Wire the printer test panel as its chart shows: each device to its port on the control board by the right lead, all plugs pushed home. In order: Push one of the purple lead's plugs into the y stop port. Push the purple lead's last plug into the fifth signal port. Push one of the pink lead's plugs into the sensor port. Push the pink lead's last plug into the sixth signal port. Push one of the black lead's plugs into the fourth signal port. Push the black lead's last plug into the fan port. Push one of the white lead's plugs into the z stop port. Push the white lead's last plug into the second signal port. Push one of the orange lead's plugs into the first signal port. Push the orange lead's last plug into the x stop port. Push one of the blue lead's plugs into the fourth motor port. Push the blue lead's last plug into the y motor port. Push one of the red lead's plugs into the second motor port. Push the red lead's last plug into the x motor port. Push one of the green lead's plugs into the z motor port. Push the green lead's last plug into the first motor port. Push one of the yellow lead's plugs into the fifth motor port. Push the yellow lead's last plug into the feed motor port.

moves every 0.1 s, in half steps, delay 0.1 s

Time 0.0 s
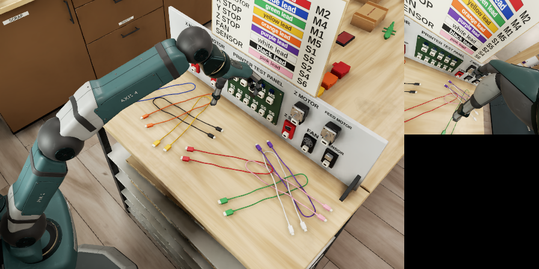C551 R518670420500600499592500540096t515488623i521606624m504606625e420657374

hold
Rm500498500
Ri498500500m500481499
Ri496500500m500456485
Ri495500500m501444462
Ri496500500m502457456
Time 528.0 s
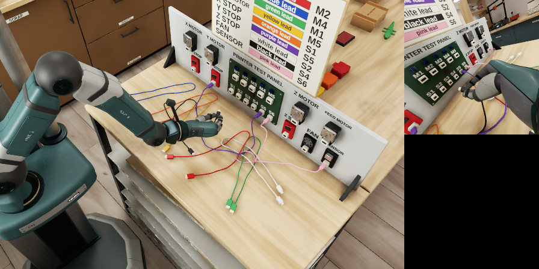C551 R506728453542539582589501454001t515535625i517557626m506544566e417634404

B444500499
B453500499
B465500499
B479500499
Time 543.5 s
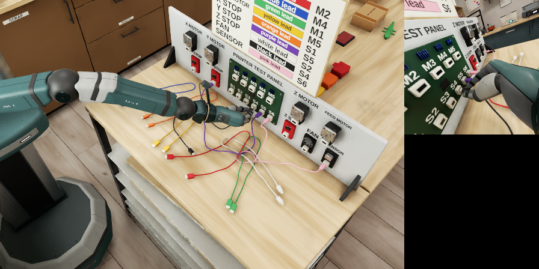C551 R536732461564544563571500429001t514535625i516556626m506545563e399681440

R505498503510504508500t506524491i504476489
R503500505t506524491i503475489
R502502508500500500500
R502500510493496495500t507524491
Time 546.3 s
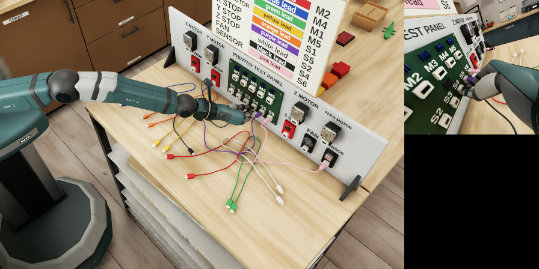C551 R536732462562544564570505429000t518536625i516557626m506545563e399682441

R505502511
R505502511498498498500
R503502514495496495500
Rt505531486
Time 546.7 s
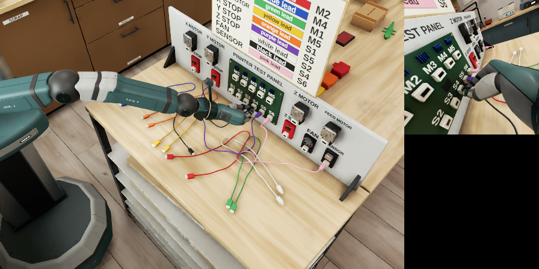C551 R536732462562544565569507428000t518536625i516556626m506545563e399682441

hold
hold
R502502508497498497500t502516494i503482493
R498502502495498495500t501500500i500499500
R498504498495498495500t500498500i500502500
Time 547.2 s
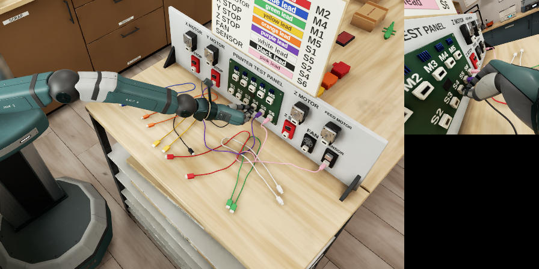C551 R536732462563544565570505429000t518537625i516557626m506545563e399682441

R495504497495498495500t500496500i500504500
Rt499493499i499507498m500500502
R497500497t498494499m500501504
R499500496t498497500i500504499m500500505
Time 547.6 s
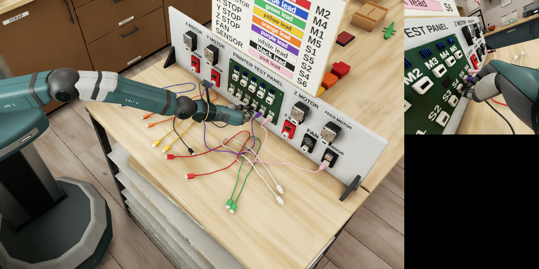C551 R536732462563544564571500430006t518532625i516561626m506545563e399681441

R499500496500500500500t498500500i500501500m500498508
Ri500498500m500497505
Rm500499504
Rt499501500m500500502
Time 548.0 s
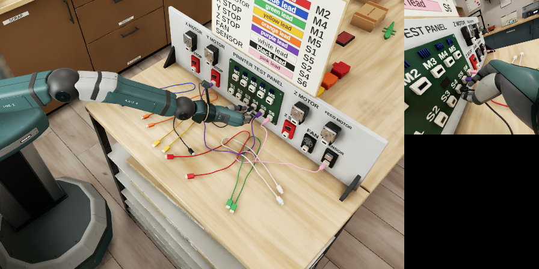C551 R536732461564544563571500429009t516530625i515564625m507543572e399681440

R501500504m500500502
Rm500500502
hold
R498496498
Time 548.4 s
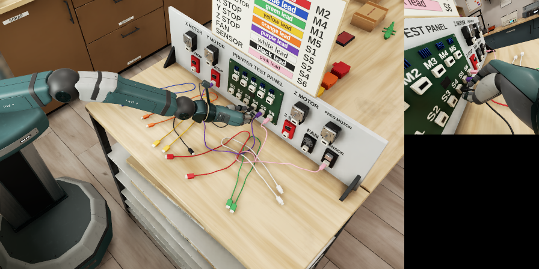C551 R536732462564544564571500429008t515530625i515563625m507543574e399681440

R490488492
R482478483500502500500t500496500i500504500
R471470478500502500500
R462466474500504502500i500503500
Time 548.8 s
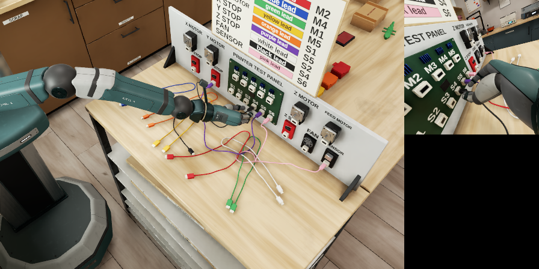C551 R533729459564544563570500429010t515529625i515565625m507543574e398676440

R445460471506506509500
R429458473512508520500
R420466482522514534500
R417478494531518549500
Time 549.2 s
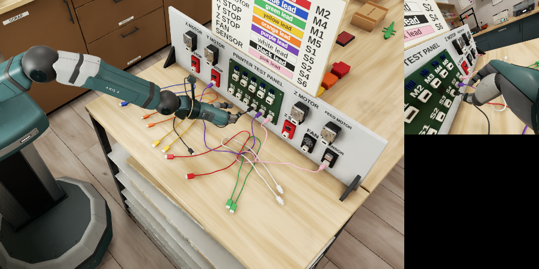C551 R523722454564545562567507426014t515527625i515567625m507543574e391659437

R420490501535524556500
R421498503531528559500
R423508502529530559500
R425514502525532560500
